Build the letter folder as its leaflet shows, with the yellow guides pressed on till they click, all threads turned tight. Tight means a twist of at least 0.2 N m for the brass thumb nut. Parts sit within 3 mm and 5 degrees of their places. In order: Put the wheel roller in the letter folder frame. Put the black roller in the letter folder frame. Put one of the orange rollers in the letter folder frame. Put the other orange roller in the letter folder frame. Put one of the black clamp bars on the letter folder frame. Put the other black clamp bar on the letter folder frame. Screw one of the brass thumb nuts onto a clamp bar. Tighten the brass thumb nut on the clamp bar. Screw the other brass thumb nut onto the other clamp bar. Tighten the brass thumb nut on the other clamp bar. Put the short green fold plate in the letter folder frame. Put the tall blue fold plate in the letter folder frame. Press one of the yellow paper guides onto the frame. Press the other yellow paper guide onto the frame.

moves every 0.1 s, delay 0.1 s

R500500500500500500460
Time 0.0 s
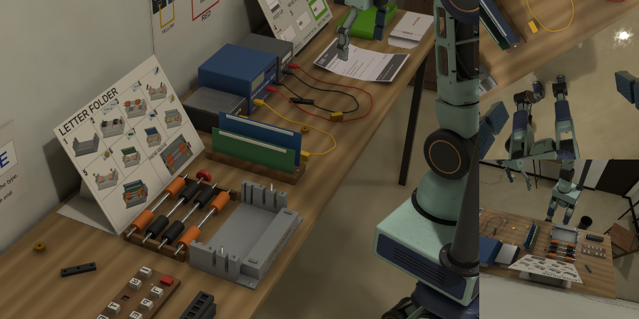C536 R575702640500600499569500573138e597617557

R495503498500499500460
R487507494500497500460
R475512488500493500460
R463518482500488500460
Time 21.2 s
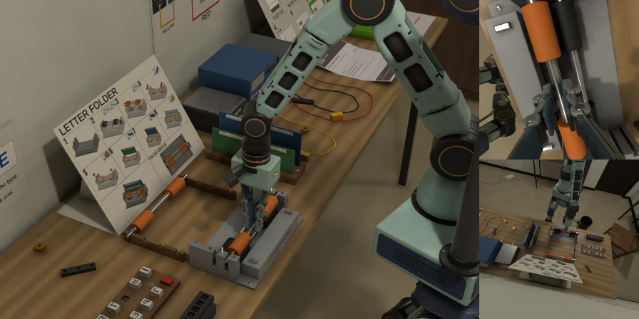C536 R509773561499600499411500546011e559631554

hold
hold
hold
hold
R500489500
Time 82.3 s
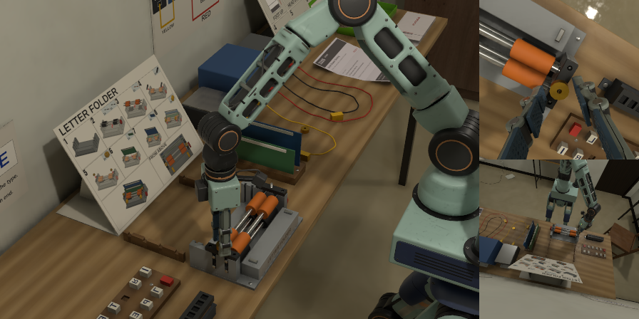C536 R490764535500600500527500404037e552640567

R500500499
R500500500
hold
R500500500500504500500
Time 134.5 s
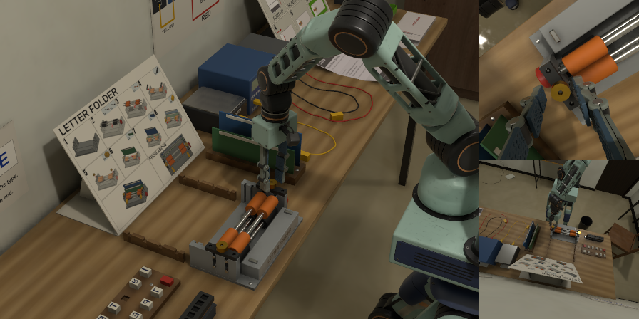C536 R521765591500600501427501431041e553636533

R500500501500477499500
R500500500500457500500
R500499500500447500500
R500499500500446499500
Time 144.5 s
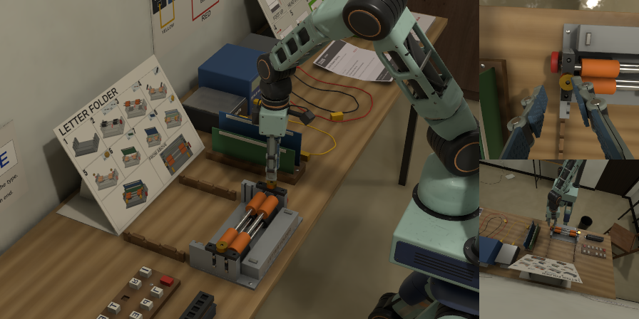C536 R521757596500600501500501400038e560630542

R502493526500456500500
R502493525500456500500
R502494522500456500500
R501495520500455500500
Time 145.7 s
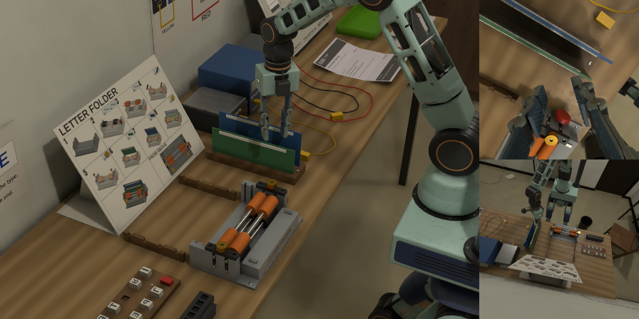C536 R523750625500600500590500544038e568630569

R501500514500459500500
R501504511500465500500
R501509508500473500500
R501510504501482500500
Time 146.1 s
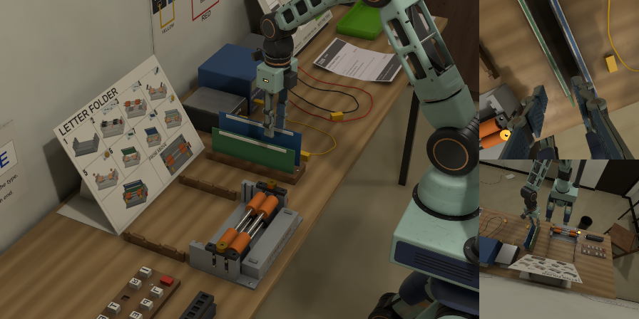C536 R523752630500600500558500582038e570631574

R500508502501489500500
R500504499500495500500
hold
R500500500
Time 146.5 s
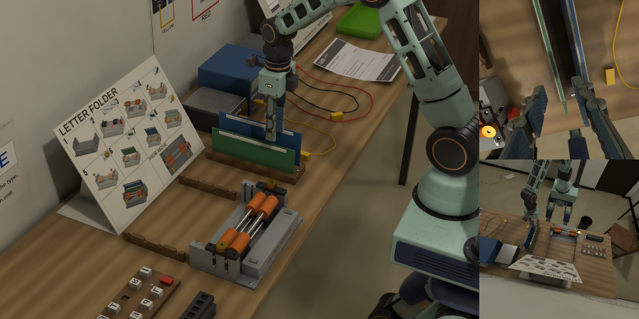C536 R524754630500600500545500589038e569632576

hold
R499502500500500500488
R497508501500501500500
R494515502
R494522502500501500500
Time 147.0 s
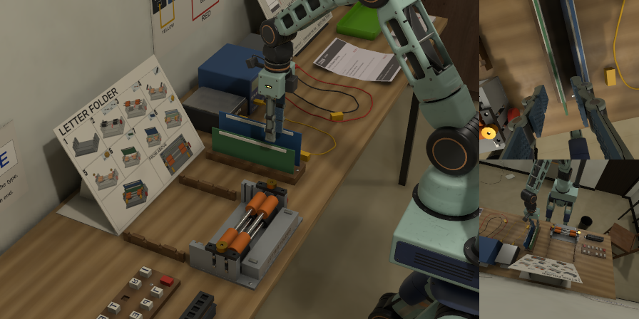C536 R523757631500600500546500589027e567634578

R496524501
R498520501
R500513500
hold
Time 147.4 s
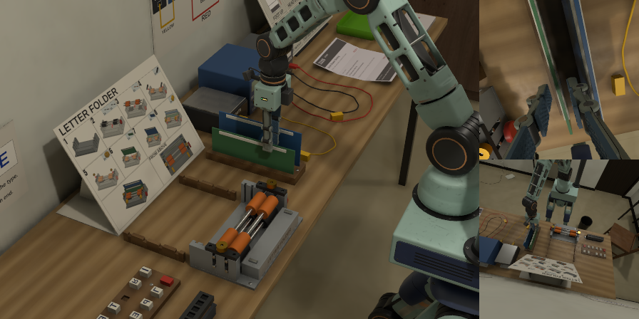C536 R521766631500600500547500588026e564638581

R500501499
R500500500
hold
R500500500500500500474
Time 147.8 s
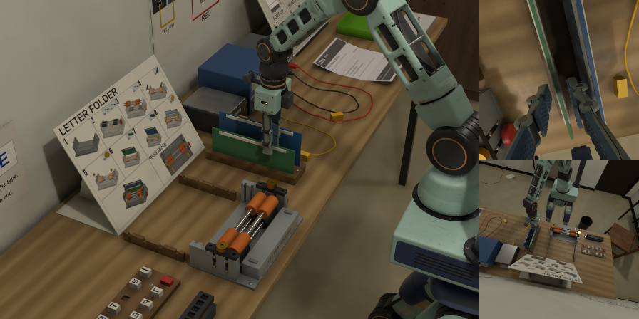C536 R521767631500600500547500588026e564638581

hold
hold
hold
hold
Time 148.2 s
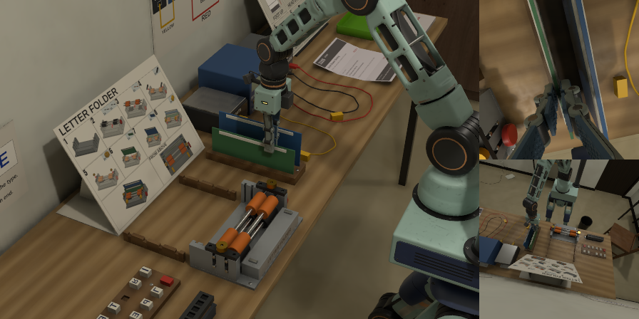C536 R521767631500600500547500588007e564638581

hold
hold
hold
R500489500
R500476500500499500500
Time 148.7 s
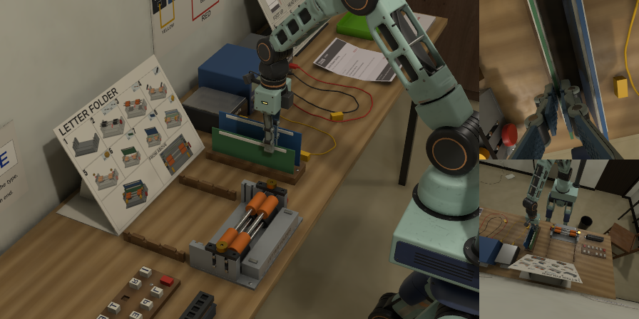C536 R521765631500600500547500588007e564637580

R500460500500493500500
R500449499500485500500
R499445495500476500500
R496447489500469500500
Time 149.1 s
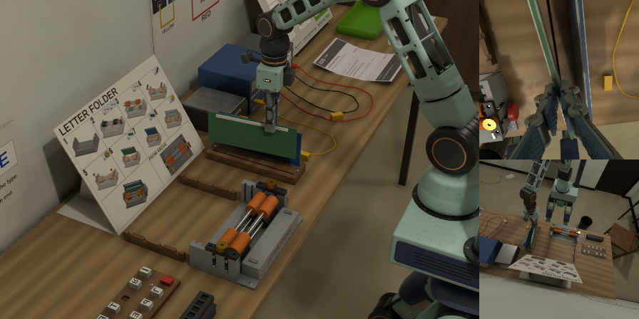C536 R521745630499600500526500597007e573630575

R489460474500464499500
R483476458500461499500
R478488449500462500500
R478496446500465500500
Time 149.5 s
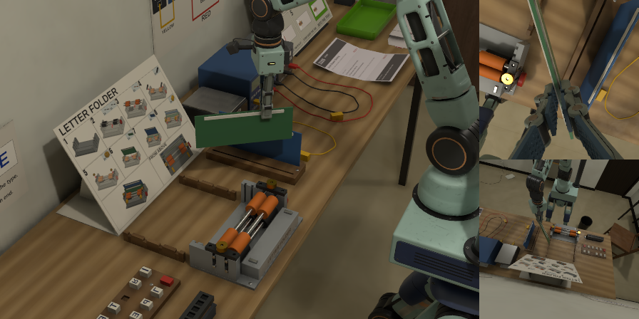C536 R514732614500600500470500595007e578624567

R478503445500466500500
R477508446500467500500
R480515451499470500500
R482522457499473500500e486504493
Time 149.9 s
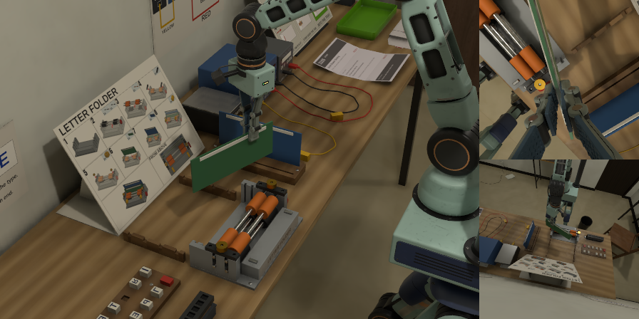C536 R505736591501600501428500569007e576624562

R487527470499478500500
R492527481500484501500
R497522492500491501500
R500514497499495501500
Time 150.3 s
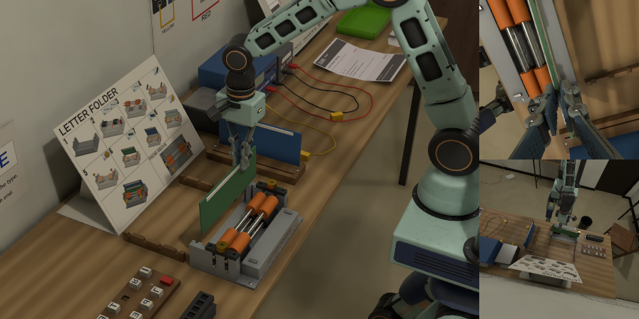C536 R501747582501600501412500548007e570626562

R500506500
R500502501500500500500
R500500500
hold
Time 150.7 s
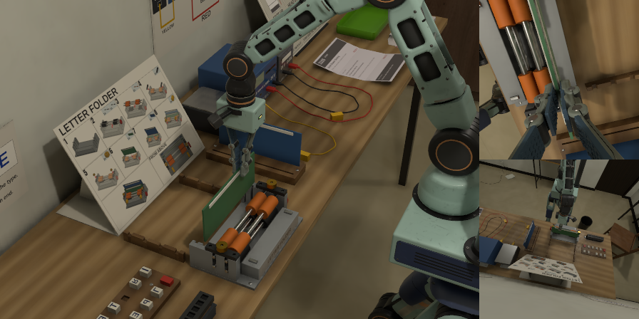C536 R501749582500600501412500547007e569627562

hold
R499503498500500501500
R498507496500500502500
R499508497
R500507499
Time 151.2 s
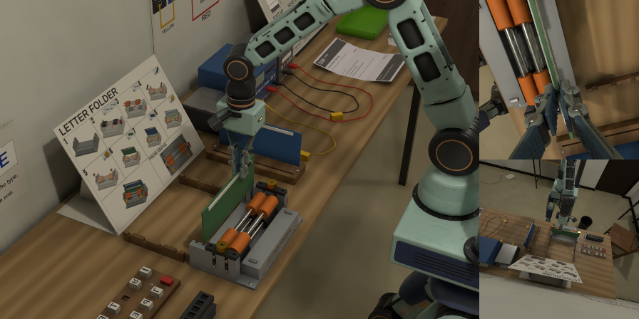C536 R501751581499600501412499547007e569627562

hold
hold
hold
R500509500
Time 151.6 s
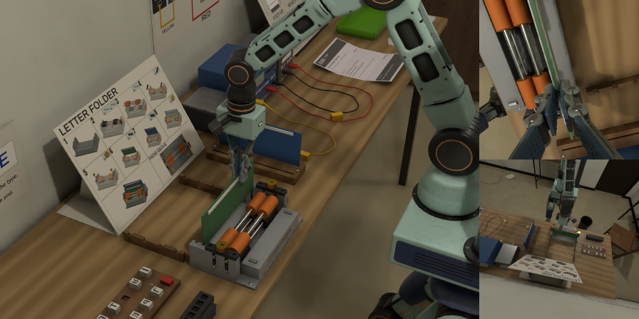C536 R501752581499600501412499547007e568628563

R500519500
R500525501
R500526500
R500522500
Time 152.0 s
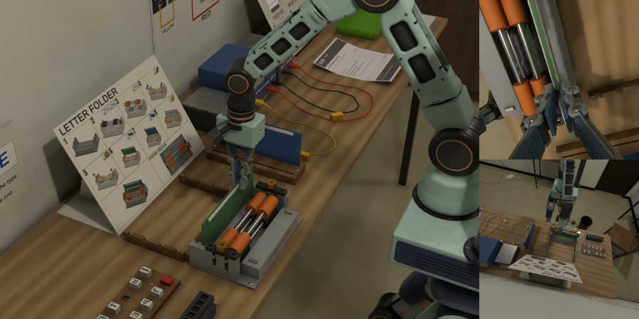C536 R501761581499600501412499547007e563631565

R500515500
R500507500
R500503500
hold
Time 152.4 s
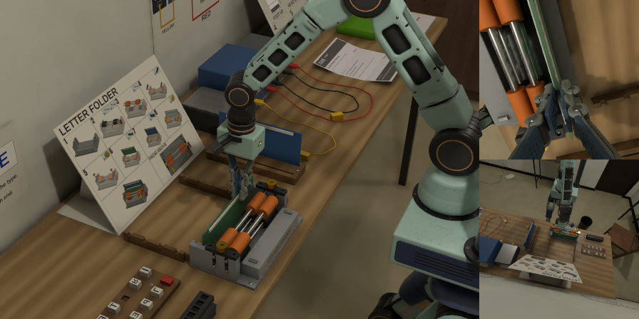C536 R501766581499600501412499547007e561633566

hold
R500503500500500500510
R500503500500500500509
hold
hold
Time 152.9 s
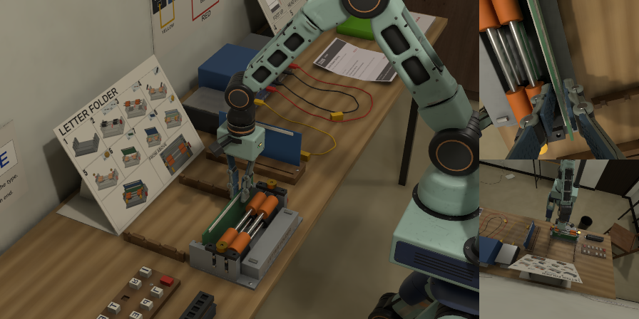C536 R501767581499600501412499547016e561633566

hold
hold
R500489500500501500500
R501478502500504500500
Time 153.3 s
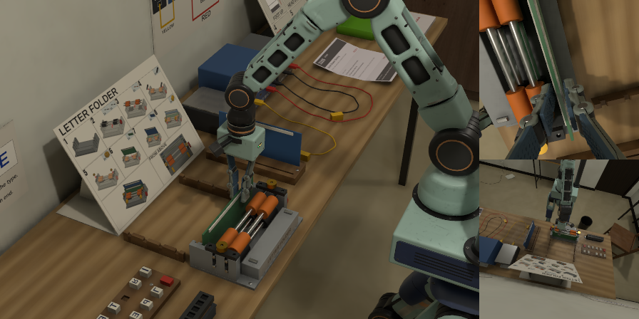C536 R501765581499600501412499547016e562632565

R505474512500514500500
R511477524500526500500
R517482537499532500500
R522487547499533500500
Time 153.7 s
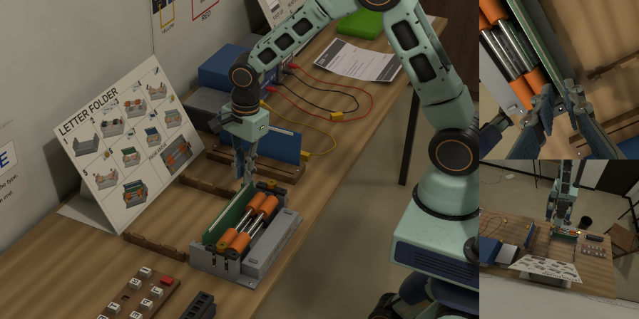C536 R505755590499600501432498573016e568628565

R525491552499538499500
R524492550499542499500
R523492549500543500500
R523491549500542500500
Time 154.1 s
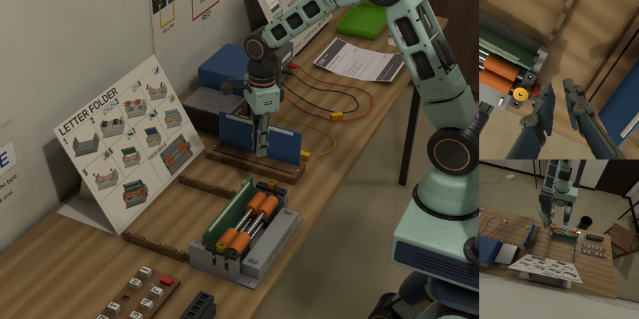C536 R516751612499600500487500599016e571628569

R523491547500538500500
R521493543500532500500
R518494538500525499500
R514495531500518499500
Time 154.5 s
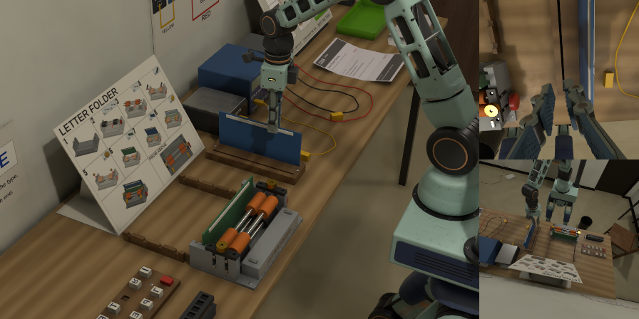C536 R525748631500600500537500593016e572630574

R510496522501511500500
R507498514501506500500
R503499506
hold
